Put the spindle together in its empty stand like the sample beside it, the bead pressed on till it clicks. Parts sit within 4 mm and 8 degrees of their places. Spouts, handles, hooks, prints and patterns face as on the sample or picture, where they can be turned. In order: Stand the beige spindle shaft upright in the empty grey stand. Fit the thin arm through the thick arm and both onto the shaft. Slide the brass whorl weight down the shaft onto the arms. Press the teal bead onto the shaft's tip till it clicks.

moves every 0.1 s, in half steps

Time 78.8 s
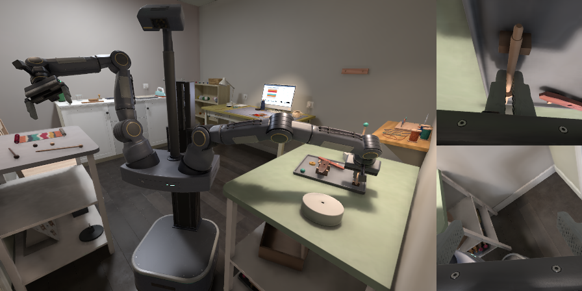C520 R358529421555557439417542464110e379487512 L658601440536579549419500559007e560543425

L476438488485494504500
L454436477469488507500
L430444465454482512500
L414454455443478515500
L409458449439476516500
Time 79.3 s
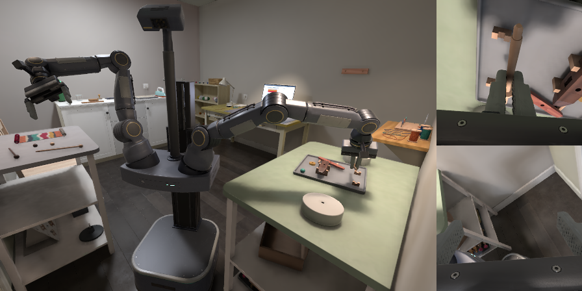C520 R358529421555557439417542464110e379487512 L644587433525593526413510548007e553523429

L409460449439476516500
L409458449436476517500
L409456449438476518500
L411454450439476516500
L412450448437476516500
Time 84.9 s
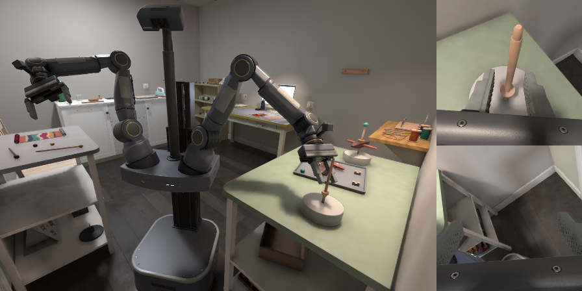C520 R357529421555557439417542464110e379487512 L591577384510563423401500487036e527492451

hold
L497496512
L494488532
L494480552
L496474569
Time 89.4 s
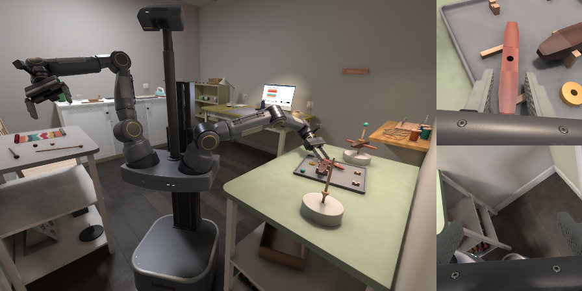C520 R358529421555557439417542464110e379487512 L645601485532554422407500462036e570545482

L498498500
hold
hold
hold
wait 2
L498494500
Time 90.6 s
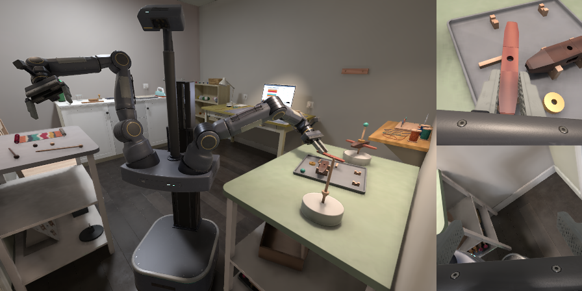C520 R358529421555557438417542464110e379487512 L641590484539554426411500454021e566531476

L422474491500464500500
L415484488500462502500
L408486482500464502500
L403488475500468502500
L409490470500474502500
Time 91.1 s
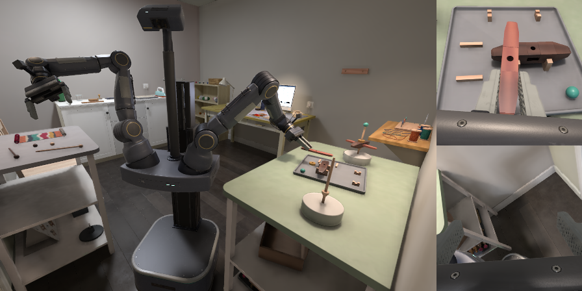C520 R358529421555557438417542464110e379487512 L618585480561554442431500427021e549506462

L423494471500480502500
L448496477500488502500
L470498487500494500500
L489498495502498500500
hold
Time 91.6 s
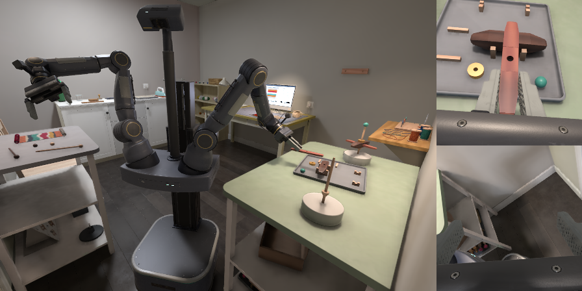C520 R357529421555557439417542464110e379487512 L605584476567554449440500420021e537496459

hold
L500500500
hold
hold
L500500500
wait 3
L490522506
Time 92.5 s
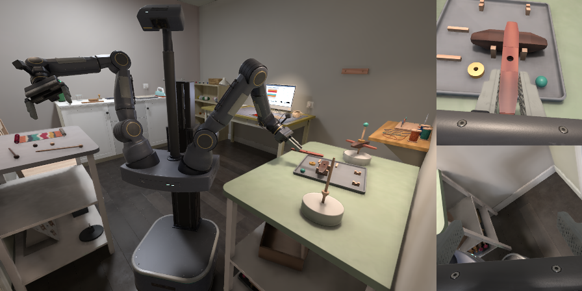C520 R357529421555557439417542464110e379487512 L606585476567555449440500420021e537496459

L483544512500498500500
L480554514
L483550512
L491538504
L503522497
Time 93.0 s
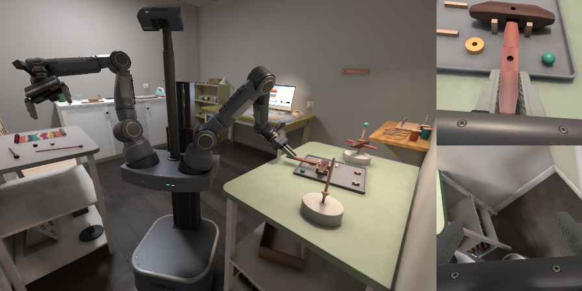C520 R358529421555557439417542464110e379487512 L602597478567554450440500420021e547504461

L515508487
L525502481
L538500472
L545498466
L553498459
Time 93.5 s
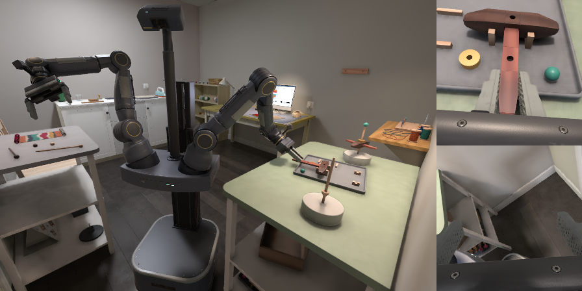C520 R357529421555557439417542464110e379487512 L610598472567555450440500420021e548505458

L555498460
L550498463
L541498469
L528498478
L515498489
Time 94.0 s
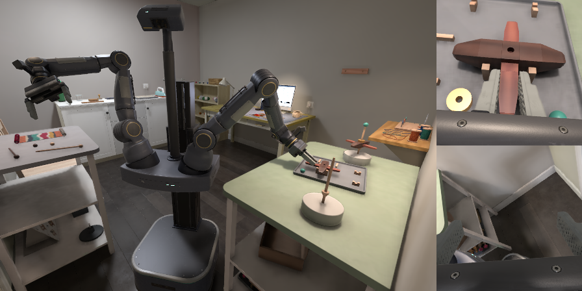C520 R358529421555557439417542464110e379487512 L622598463567555450440500420021e548506455

L507498496
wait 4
L498498501
hold
L498498501
hold
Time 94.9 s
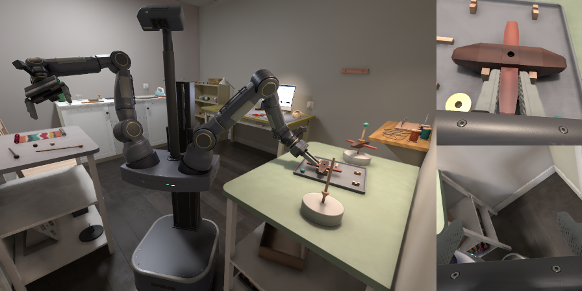C520 R358529421555557439417542464110e379487512 L623598463567555450440500420021e548506455

hold
L498480500
L498462500
L497446497
L497438489500502500500
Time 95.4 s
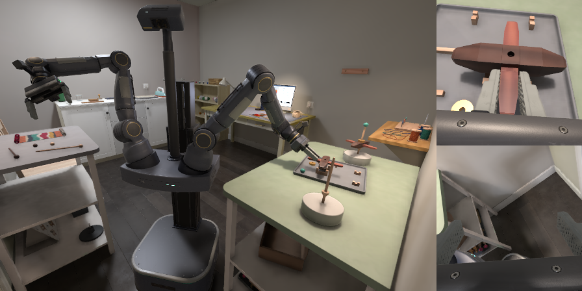C520 R358529421555557439417542464110e379487512 L622589462567555450440500420021e544502455

L493430471500506500500
L487428454500510500500
L483424442500512500500
L481426436498512500500
L482426432498514500500
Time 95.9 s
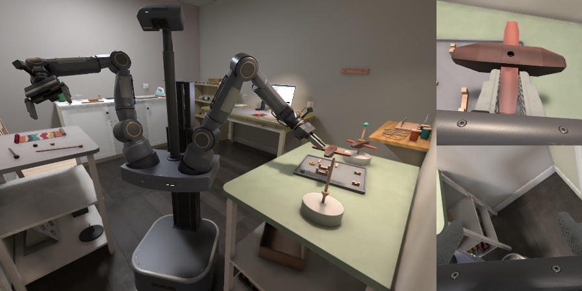C520 R357529421555557439417542464110e379487512 L619570449562555444433500426021e527491457

L482428432500514500500
L481430427500514500500
L479438425498514500500
L477444418498516500500
L476452414500518500500
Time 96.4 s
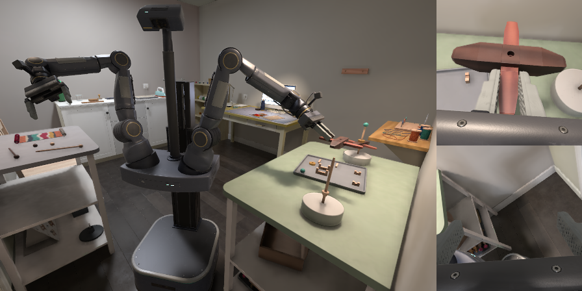C520 R357529421555557439417542464110e379487512 L613554428554555436424500435021e513485462

L476462412500518500500
L475468408500518500500
L473476407500518500500
L475482409498518500500
L478490421498518500500
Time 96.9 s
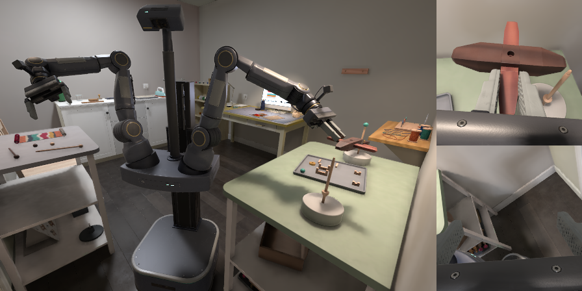C520 R357529421555557439417542464110e379487512 L606547404542555428414500449021e511484464

L481494436500514500500
L487496454500510500500
L489496469
L495498486
L497498495500502500500
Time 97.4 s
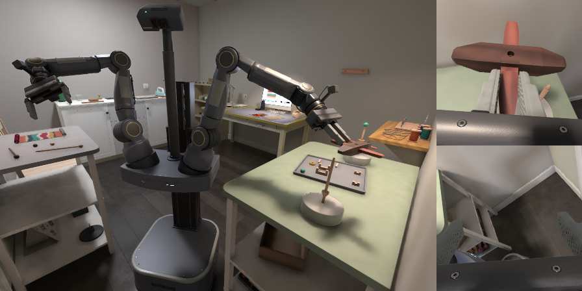C520 R357529421555557439417542464110e379487512 L604547395538555426411500454021e513485464

hold
hold
L484500500
L466502496
L452502495
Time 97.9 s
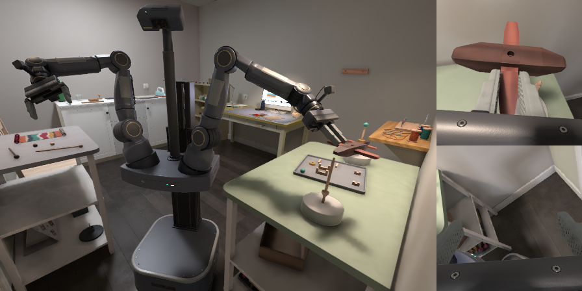C520 R357529421555557439417542464110e379487512 L599547394538555425411500455021e511484465

L450502494
L449504492
L452506493
L468510496
L484512498
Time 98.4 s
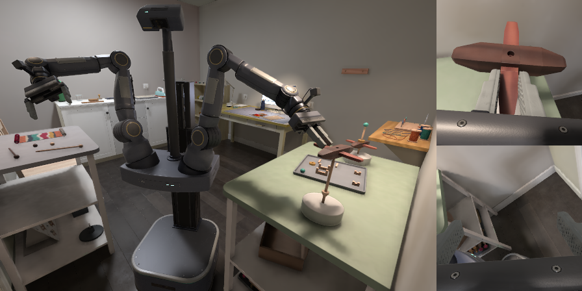C520 R357529421555557439417542464110e379487512 L588549393538555425411500455021e505483471

hold
hold
L500500502
hold
hold
hold
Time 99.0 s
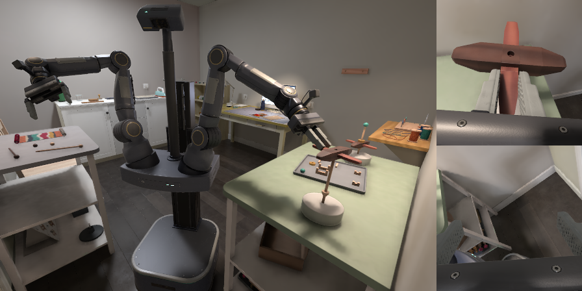C520 R357529421555557439417542464110e379487512 L588550392537555425411500455021e505483471

L500502500
L500506500
L500508500
L502510500
L500510502
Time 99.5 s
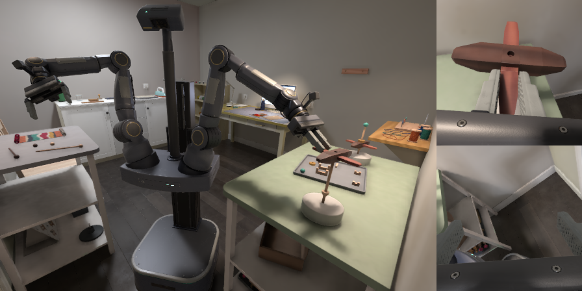C520 R357529421555557439417542464110e379487512 L588553392537555425411500455021e506483470

L500510502
L500508500
L500508500
L500508500
L498508501
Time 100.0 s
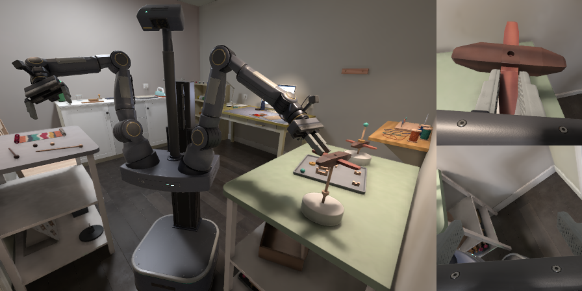C520 R357529421555557439417542464110e379487512 L588555392538555425411500455021e507483470

L498510501
L500510500
L500498500
hold
hold
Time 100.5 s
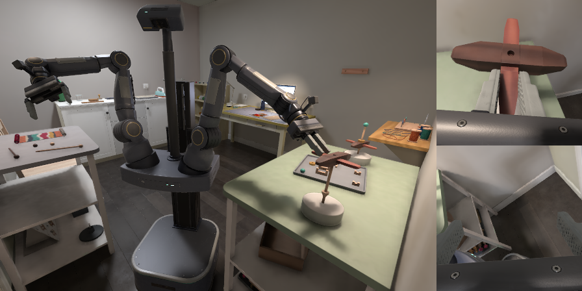C520 R357529421555557439417542464110e379487512 L588556392537555425411500455021e507483470

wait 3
L500500500
L500502500
L500506500
L500506502
L500508502
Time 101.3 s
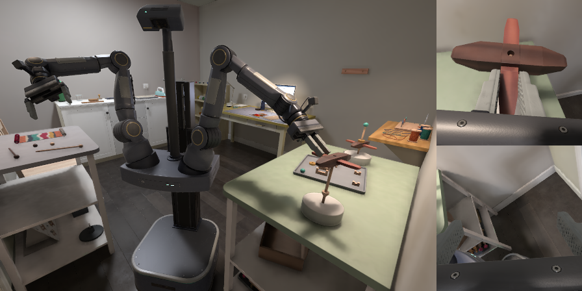C520 R357529421555557439417542464110e379487512 L588556392538554425411500455021e508484469

L500498500
hold
hold
hold
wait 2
L498500501
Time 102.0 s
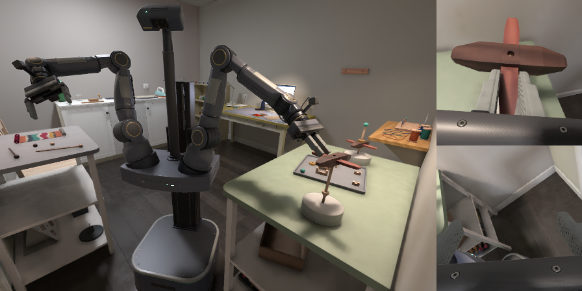C520 R357529421555557439417542464110e379487512 L588556392537555425411500455021e508484469

L498504501
L500506502
L500508500
L500506500
hold
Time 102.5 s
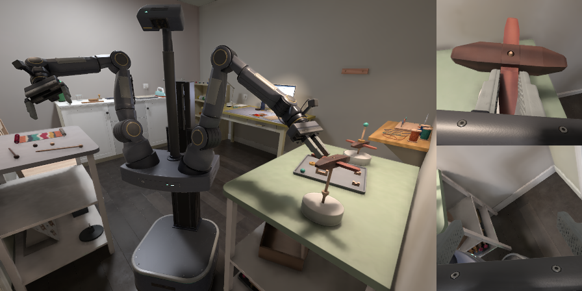C520 R357529421555557439417542464110e379487512 L588558392537555425411500455021e509484469

hold
hold
L498522501
L498544501
L498560500
L499566498
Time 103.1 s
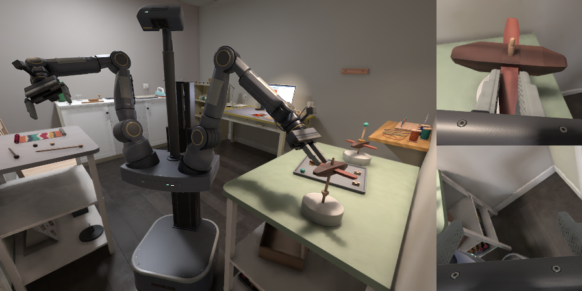C520 R357529421555557439417542464110e379487512 L588566392537555425411500455021e512485466

L498566500
L498558500
L500544502
L500530502
L500516502
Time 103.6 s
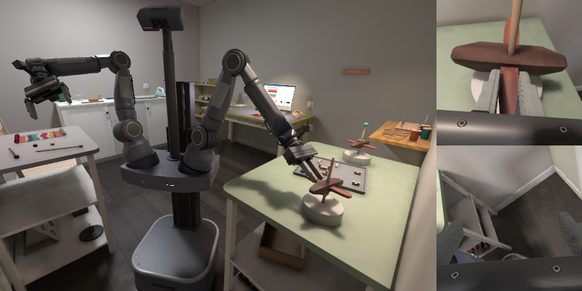C520 R357529421555557439417542464110e379487512 L587580392537555425411500455021e520488458

hold
hold
hold
L500498500500498500521
hold
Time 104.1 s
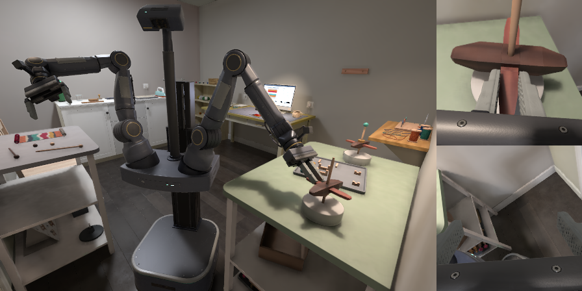C520 R357529421555557439417542464110e379487512 L587581392538555426411500454021e521488457

hold
hold
hold
hold
L494492509
L487478521
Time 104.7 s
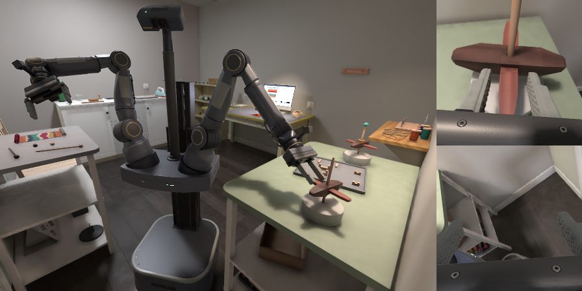C520 R357529421555557439417542464110e379487512 L587580392538555426411500454042e520487458

L484466539
L486462556
L501474572
L521496583500502500500
L538512591
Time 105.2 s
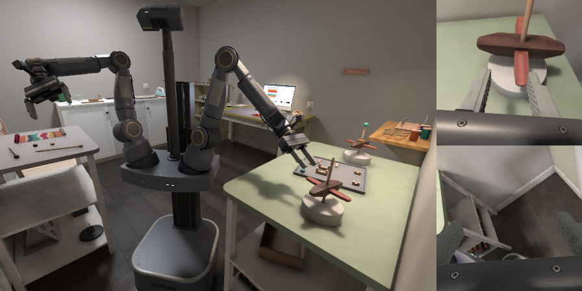C520 R357529421555557439417542464110e379487512 L587574409538555426411500454042e512485465

L544520589
L546522591
L544524589502500500500
L544522589
L544522589
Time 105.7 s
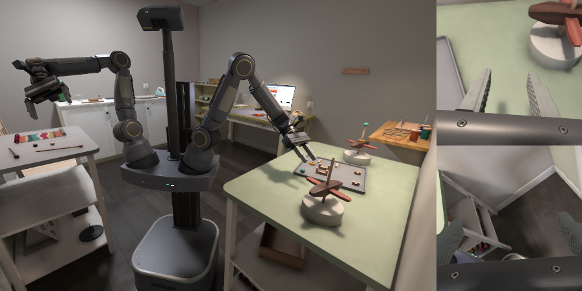C520 R357529421555557439417542464110e379487512 L599580433537556426411500455042e527491455

L546522591
L544522591e577550498
L546522591
L546522591
L544524589502498500500
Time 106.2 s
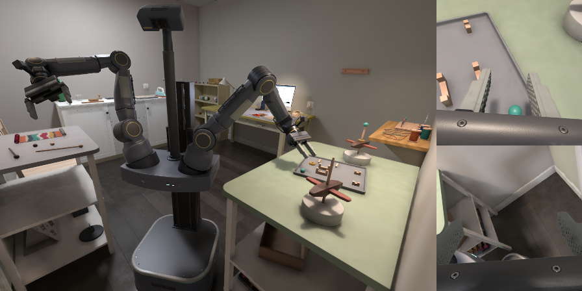C520 R357529421555557439417542464110e379487512 L610585454537556426411500455042e547505455

L544522591
L541520584
L538518579
L532514565
L522510546
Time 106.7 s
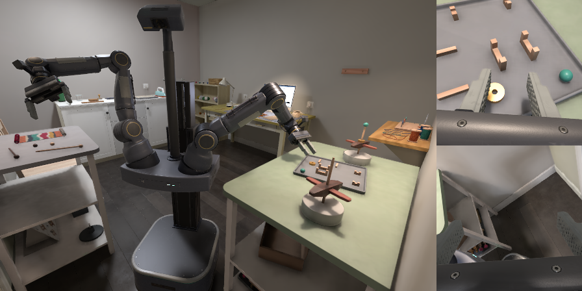C520 R358529421555557439417542464110e379487512 L622591479537557427411500454042e561520466

L511506523
L504502509
hold
hold
hold
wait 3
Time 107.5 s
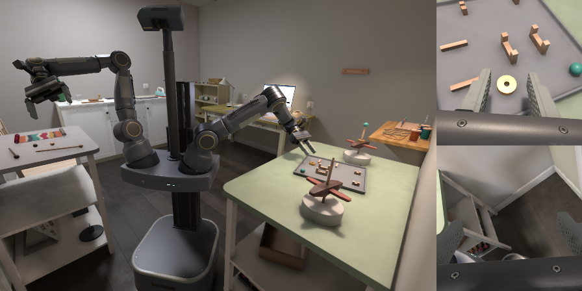C520 R358529421555557439417542464110e379487512 L624592482538557427411500454042e562523468

L504514491
L508532485
L509542482
L506540483
L506534485
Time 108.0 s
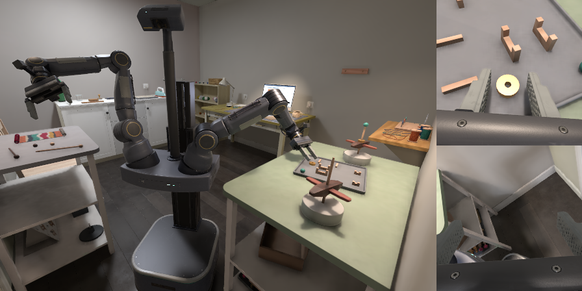C520 R358529421555557439417542464110e379487512 L626600478538557427411500454042e564526467

L502524490
L501510496
hold
hold
L498500500
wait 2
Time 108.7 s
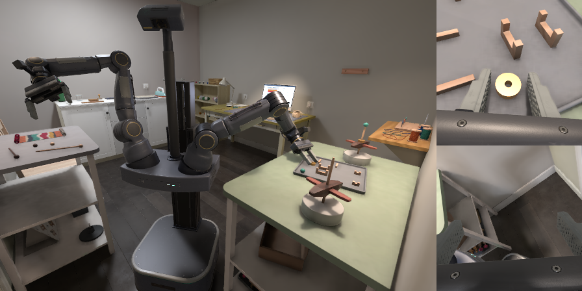C520 R358529421555557439417542464110e379487512 L626604477538557427411500454042e565528467

L498498500502502500460
L498498500502502500460
L500498500500500500460
hold
L498498500500500500470
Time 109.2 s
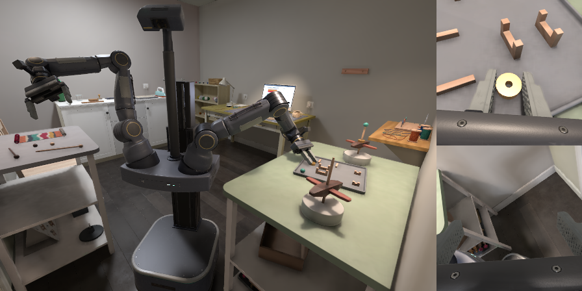C520 R358529421555557439417542464110e379487512 L626604477537557427411500455029e565528467

L498498500
L498486500
L499464498
L490444483
L477436457e466444463
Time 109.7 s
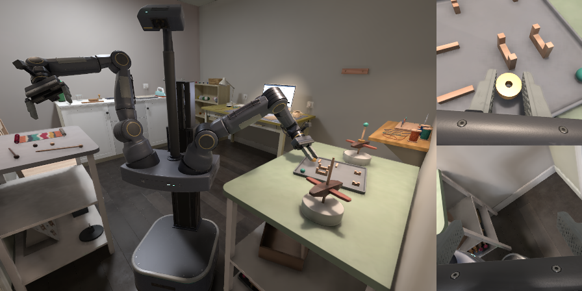C520 R358529421555557439417542464110e379487512 L625596475537557427411500455029e563524465

L467438432e455434450
L460446418
L458448412
L457452415
L457450413
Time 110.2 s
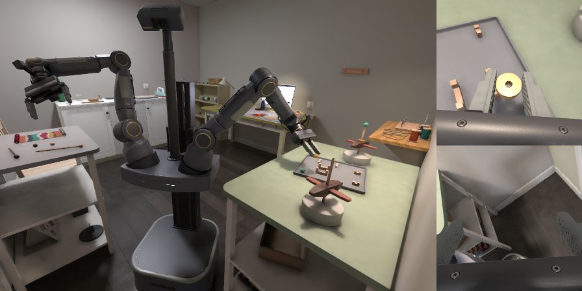C520 R358529421555557439417542464110e379487512 L615582453537557427411500454029e547505454

L457450413
L457450413
L457452413
L457452413
L457452413
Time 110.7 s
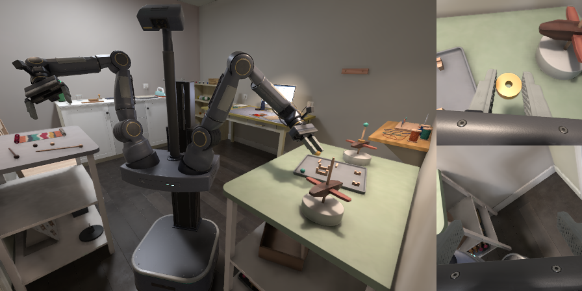C520 R357529421555557439417542464110e379487512 L603569429537557427411500455029e523489457

L457450413
L459452416
L459450414
L459450414
L459454416
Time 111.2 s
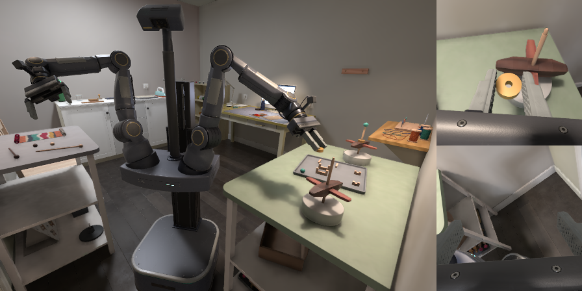C520 R357529421555557439417542464110e379487512 L592556406537557427411500455029e507483469

L461458423
L469464439498500500500
L478472456
L488484474
hold
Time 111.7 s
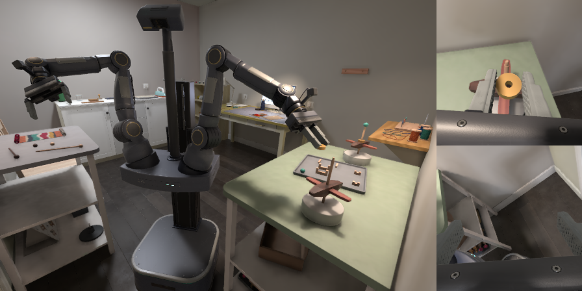C520 R357529421555557439417542464110e379487512 L586549394537557427411500455029e503483473

hold
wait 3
L500502502
hold
hold
hold
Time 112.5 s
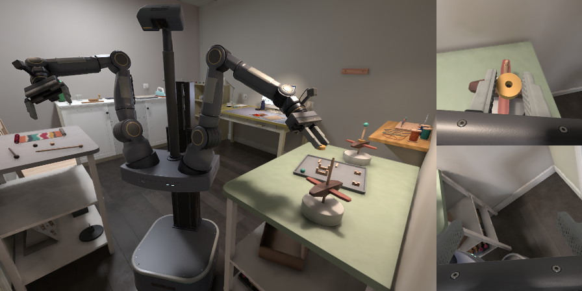C520 R357529421555557439417542464110e379487512 L586550394537557426411500455029e503483473

L510500486
L520500470
L524502459502500500500
L524504459
L518508467
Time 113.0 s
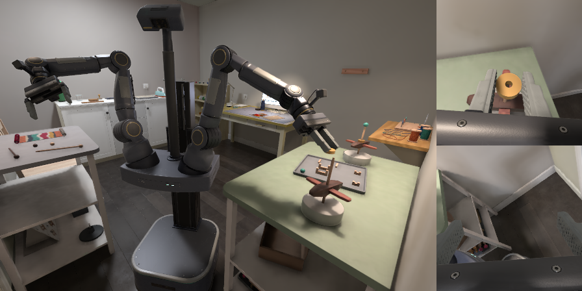C520 R357529421555557439417542464110e379487512 L591550386537558427411500455029e509484468

L511512482
L503516495
L502520500
L500522502
L500518500
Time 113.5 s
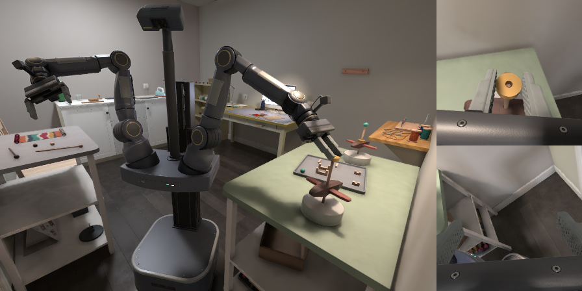C520 R357529421555557439417542464110e379487512 L592555384537557427411500455029e513485465

L500510500
hold
hold
hold
L498518501
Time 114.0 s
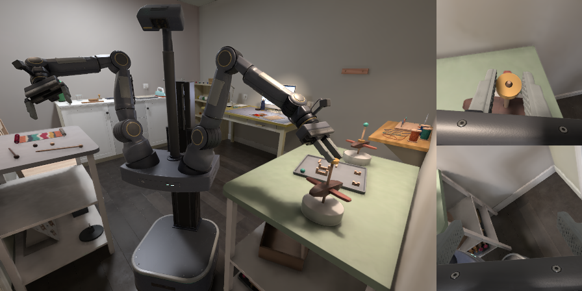C520 R357529421555557439417542464110e379487512 L592557384537557427411500455029e514485464

L498540501
L498554500
L499558498
L498558500
L498550501
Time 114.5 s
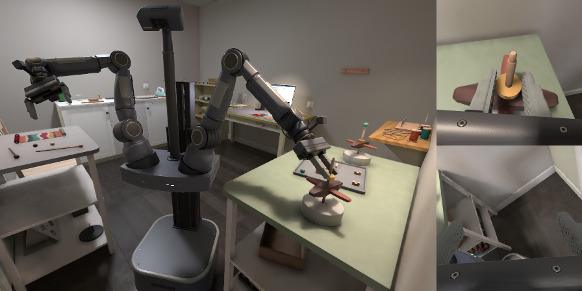C520 R357529421555557439417542464110e379487512 L592572383537557427411500455029e519487459

L500536502
L500526502
L498514500
hold
L500498502
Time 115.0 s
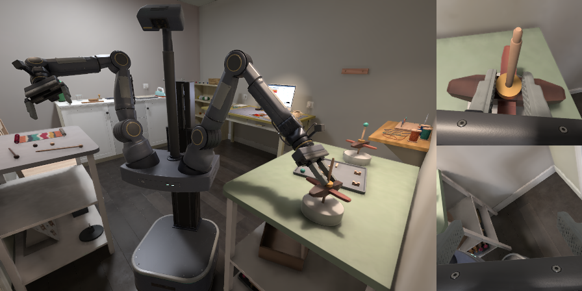C520 R357529421555557439417542464110e379487512 L592577383537557427411500455029e522488456

hold
L500498502500500500515
hold
hold
hold
hold
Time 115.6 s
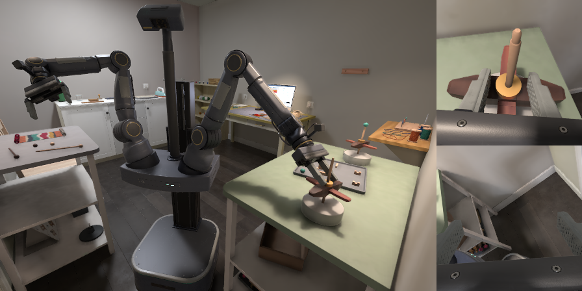C520 R357529421555557439417542464110e379487512 L592577383537558427411500455044e522488456

L500500500
L499498504
L492488517
L483478535
L480476557
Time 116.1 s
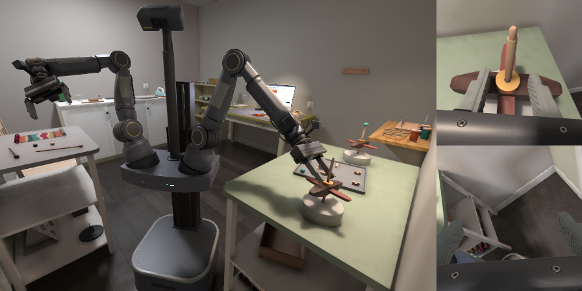C520 R357529421555557439417542464110e379487512 L590574387537557427411500455044e519487459

L486482573500498500500
L498498586500496502500
L512514594501496502500
L519522599502496500500
L522526598502494500500
